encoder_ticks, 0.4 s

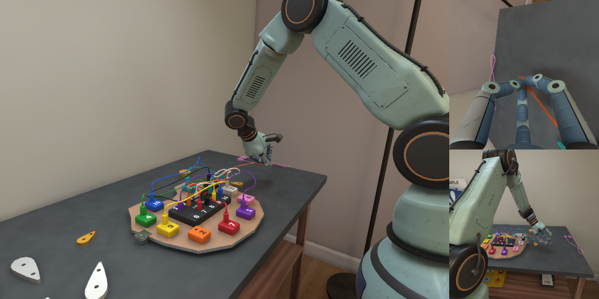R joints 14 31 104 -53 51 -44, 407 -283 843, -18 -63 -75, 27 70 -66, 2, tips 0 -6 143, 10 2 144, -10 2 144. Torso joints 189. Base. Camera 34 569 1143, 53 -80 -27, -83 -56 3
2212,2396,3228,1444,2631,1545,2,0,-6,143,10,2,144,-10,2,144,189,0,0,2048

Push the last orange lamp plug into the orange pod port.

2166,2330,3189,1547,2703,1650,23,0,11,131,-23,-9,118,22,-9,118,189,0,0,2048
